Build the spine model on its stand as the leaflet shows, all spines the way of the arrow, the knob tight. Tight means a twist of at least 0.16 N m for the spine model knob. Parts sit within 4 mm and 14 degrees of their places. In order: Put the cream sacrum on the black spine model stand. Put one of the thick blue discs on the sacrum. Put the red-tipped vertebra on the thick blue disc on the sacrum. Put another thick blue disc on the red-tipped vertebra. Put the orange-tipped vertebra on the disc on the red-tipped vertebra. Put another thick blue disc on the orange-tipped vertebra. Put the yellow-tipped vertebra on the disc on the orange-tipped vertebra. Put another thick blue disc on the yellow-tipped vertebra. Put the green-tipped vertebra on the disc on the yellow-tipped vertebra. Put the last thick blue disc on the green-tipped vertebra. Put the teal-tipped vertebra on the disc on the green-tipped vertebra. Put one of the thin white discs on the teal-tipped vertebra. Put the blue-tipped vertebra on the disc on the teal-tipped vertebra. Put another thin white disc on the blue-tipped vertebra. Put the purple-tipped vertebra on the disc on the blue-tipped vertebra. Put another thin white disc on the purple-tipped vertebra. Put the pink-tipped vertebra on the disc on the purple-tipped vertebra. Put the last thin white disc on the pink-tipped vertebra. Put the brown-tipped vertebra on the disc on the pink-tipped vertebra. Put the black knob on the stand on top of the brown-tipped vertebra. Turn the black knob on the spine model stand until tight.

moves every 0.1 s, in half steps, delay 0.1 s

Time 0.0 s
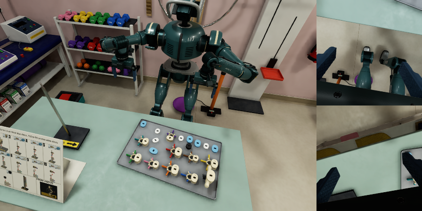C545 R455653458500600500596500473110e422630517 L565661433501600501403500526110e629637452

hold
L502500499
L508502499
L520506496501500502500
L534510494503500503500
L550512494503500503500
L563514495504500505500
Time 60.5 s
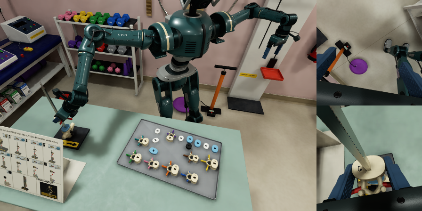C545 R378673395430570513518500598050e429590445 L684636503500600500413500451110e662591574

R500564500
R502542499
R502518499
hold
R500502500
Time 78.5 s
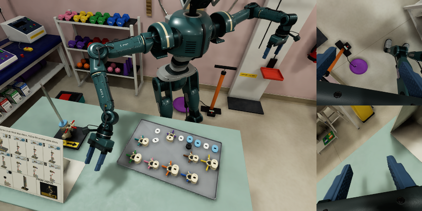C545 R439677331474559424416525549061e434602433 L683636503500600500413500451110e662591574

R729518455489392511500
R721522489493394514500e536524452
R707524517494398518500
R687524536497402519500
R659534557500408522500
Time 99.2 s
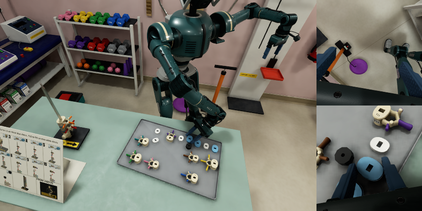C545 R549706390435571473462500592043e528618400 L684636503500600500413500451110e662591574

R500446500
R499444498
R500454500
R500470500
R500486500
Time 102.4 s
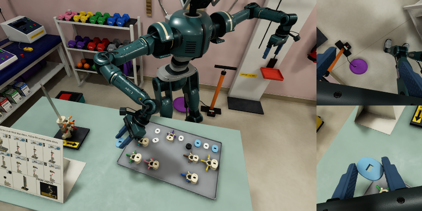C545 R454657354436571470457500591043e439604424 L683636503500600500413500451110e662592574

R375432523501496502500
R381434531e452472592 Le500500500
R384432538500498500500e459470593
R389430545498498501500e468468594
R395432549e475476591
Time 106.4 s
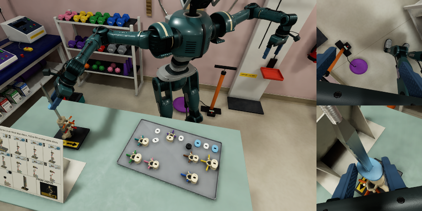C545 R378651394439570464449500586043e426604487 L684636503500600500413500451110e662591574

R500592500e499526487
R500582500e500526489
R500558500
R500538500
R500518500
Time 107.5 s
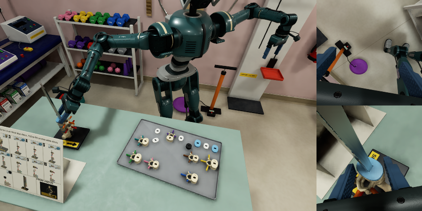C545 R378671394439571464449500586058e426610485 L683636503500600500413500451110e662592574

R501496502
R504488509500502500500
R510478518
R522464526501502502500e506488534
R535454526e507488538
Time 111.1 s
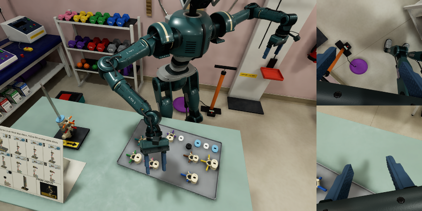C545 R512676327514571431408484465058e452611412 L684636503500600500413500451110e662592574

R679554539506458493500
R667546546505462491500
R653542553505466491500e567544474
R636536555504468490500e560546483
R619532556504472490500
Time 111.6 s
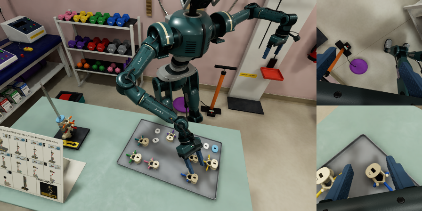C545 R555689339540572444424493436058e471623403 L684636503500600500413500451110e662592574

R601524553505478491500
R583520547504482494500
R564514538502486495500
R544510527502490495500
R526504515503494497500e512512502
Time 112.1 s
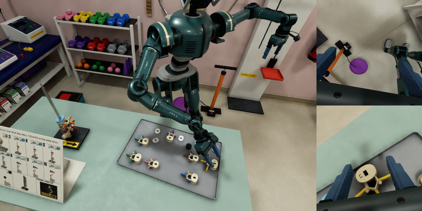C545 R575693350553571453434499425058e481628401 L684636503500600500413500451110e662591574

R509502507
hold
hold
hold
R500510500500502500500
R500522500500504500500
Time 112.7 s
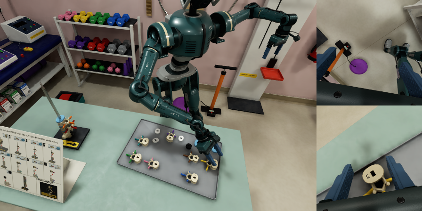C545 R576694351553571454435500424058e482630401 L683636503500600500413500451110e662591574

R500532500500506500500
R499532498
R500532500
R500530500
R501528502
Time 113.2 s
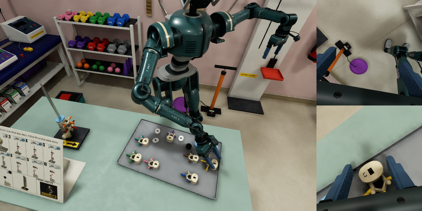C545 R576703351552571452433500426058e484634403 L683636503500600500413500451110e662591574

R500524500
R500514500
hold
hold
R500500500500500500493
hold
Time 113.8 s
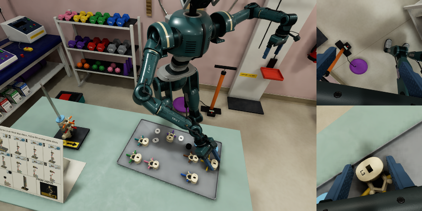C545 R576706351552571452433500426058e485636403 L683636503500600500413500451110e662591574

hold
R500500500500500500493
hold
R500500500500500500493
hold
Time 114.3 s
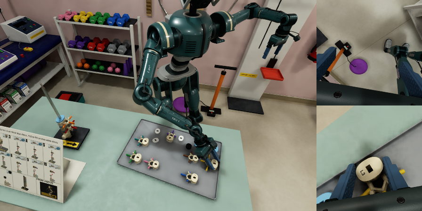C545 R576706351552571452433500426046e485636403 L683636503500600500413500451110e662591574

R500500500500500500493
R500496500500500500504
R500482500
R500466500
R500452500
R500442500
R500446500
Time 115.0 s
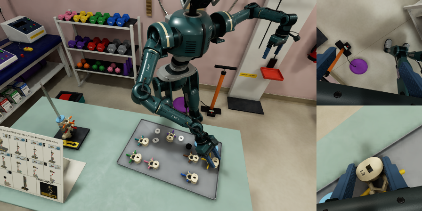C545 R576698351552571452433500426046e482631402 L683636503500600500413500451110e662591574

R499458498
R500478500
hold
hold
hold
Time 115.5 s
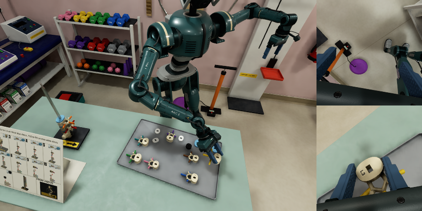C545 R576691351552571452433500426046e481628401 L683636503500600500413500451110e662591574

R483492496500504500500
R463484494498510501500
R437474490497516499500
R417466488499520498500
R401456488499526498500
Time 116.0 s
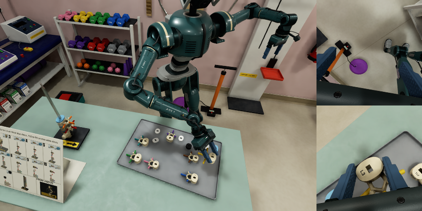C545 R564686349547570446425499434046e471626404 L684636503500600500413500451110e662591574

R394450491500530500500
R393448493500532500500
R394444495500534500500
R396442501498538501500
R398438506498540501500
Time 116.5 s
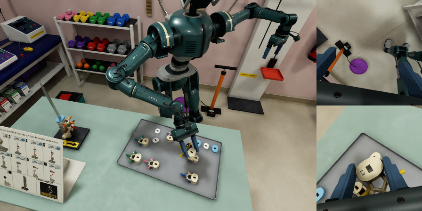C545 R536671348529569434409499459046e453616412 L683636503500600500413500451110e662591574

R398438511500542500500
R398434511500544500500
R400434514500544500500
R402432520500546500500
R402432524500548500500
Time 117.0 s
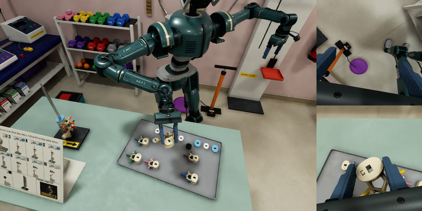C545 R510654352502569428400500497046e441606423 L683636503500600500413500451110e662591574

R401430527500550500500
R401432529501552502500
R403432532501554502500
R403432537500554500500
R403432539500556500500
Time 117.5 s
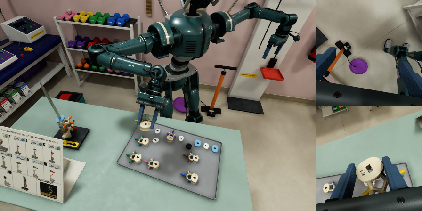C545 R484636361470569434409500542046e434600432 L684636503500600500413500451110e662591574

R404434541501556502500
R406438540503554501500
R425452532500544500500
R446466525500534500500
R460476519501526502500
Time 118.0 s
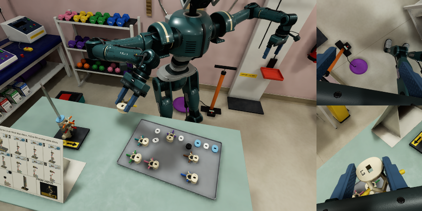C545 R464622371446569452434501575046e432597437 L683636503500600500413500451110e662591574

R459476517502524499500
R458476518502524499500e495484515
R453476522500528500500e494462522
R451474523501530502500e495452524
R449470524500530500500e498446527
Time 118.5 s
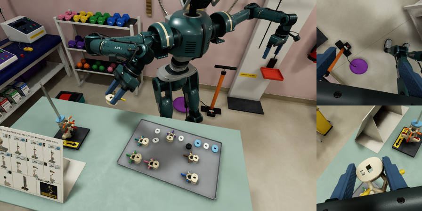C545 R452616376436569467454500589046e431591441 L683636503500600500413500451110e662592574

R440468528500534500500e497446534
R420464536500544500500e500440541
R402462541499554498500e504434546
R394464543499558498500e513424547
R393472541500556500500e522420541
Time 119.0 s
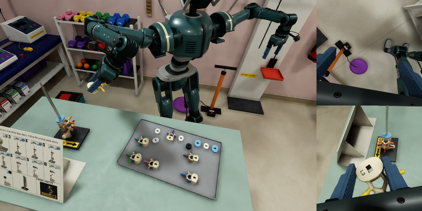C545 R430607386428570496494500600046e432574452 L683636503500600500413500451110e662592574

R392480537500554500500e529424527
R390488532500552500500e533434510
R389496525499548498500e535446490
R393504519500544500500e528468475
R403508513500536500500e514496466
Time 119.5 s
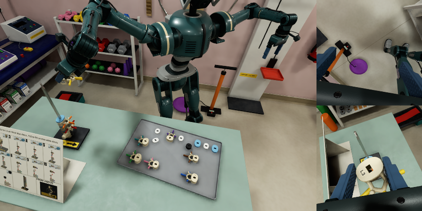C545 R402604394435570528539501592046e439558453 L684636503500600500413500451110e662592574

R421512509500528500500
R443512504500520500500
R467508503500512500500
R486504502
hold
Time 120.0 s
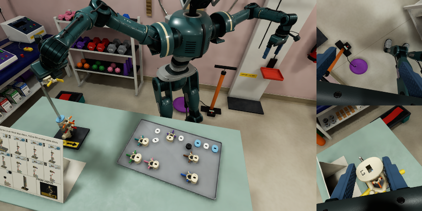C545 R389605395440571538554501584046e439562447 L683636503500600500413500451110e662592574

hold
hold
R484502498
R467502499
R455502502
R453500502
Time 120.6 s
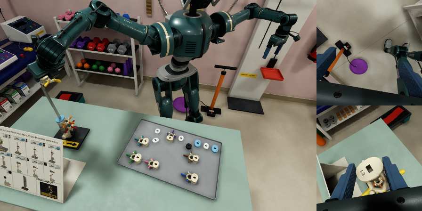C545 R384606395441571538554500584046e438564446 L683636503500600500413500451110e662592574

R468506502
R487510501
R497512499
R499512498
R500516500
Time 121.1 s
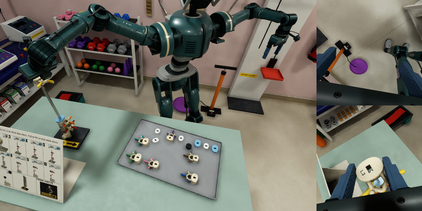C545 R379608396440571538554501584046e438566445 L683636503500600500413500451110e662592574

R500520500
R500524500
R500526500
R500526500
R500528500
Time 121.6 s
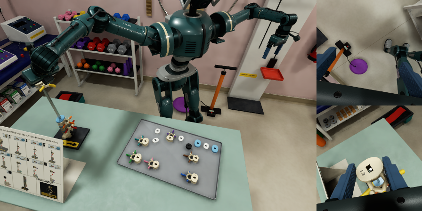C545 R379614395440571538554500584046e436568445 L683636503500600500413500451110e662592574

R500538500
R502552499
R502572499
R500588500
R500596500
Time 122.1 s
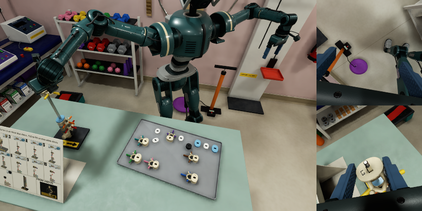C545 R379628396440571538554501584046e434574444 L683636503500600500413500451110e662592574

R500596500
R500596500
R500596500
R500590500
R502580499
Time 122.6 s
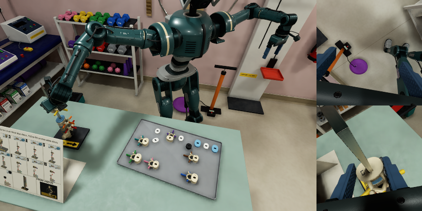C545 R378651395440571538554500584046e433582440 L683636503500600500413500451110e662592574

R502558499
R500536500
R500518500
hold
hold
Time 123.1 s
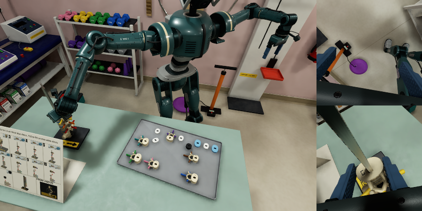C545 R378664395440570538554501584046e433589436 L684636503500600500413500451110e662592574

hold
R502504499500500500514
hold
hold
hold
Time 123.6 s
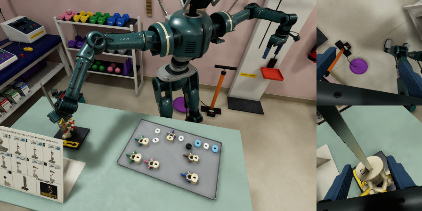C545 R378665395440570538554501584060e433589436 L683636503500600500413500451110e662592574

R506488498
R514472492
R527450482
R541430474500502500500
R552432469501492497500
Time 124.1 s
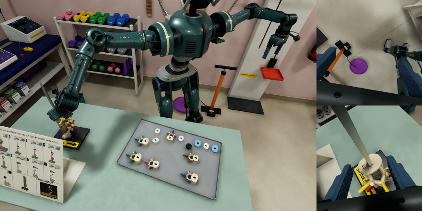C545 R384655392440571538554501584060e433586438 L683636503500600500413500451110e662592574

R557456471499476498500
R563484473498460496500
R567504474498448494500
R570516477500442494500
R577520476500440494500
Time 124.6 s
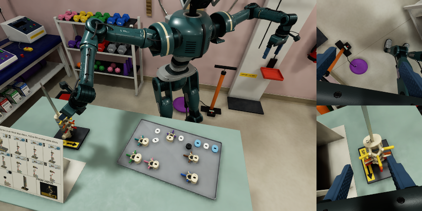C545 R401651384433573513520500598060e433576444 L683636503500600500413500451110e662592574

R581522476500440494500
R586522479500440496500
R590526481501442497500
R594526482499442498500
R599530482499440498500
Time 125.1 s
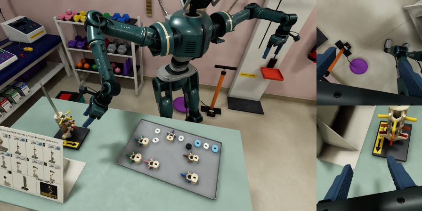C545 R424657379437575478466500594060e434572447 L683636503500600500413500451110e662592574

R603530482500440500500
R607532485500440500500
R609532486498440501500
R613532489498440501500
R618534491498442501500
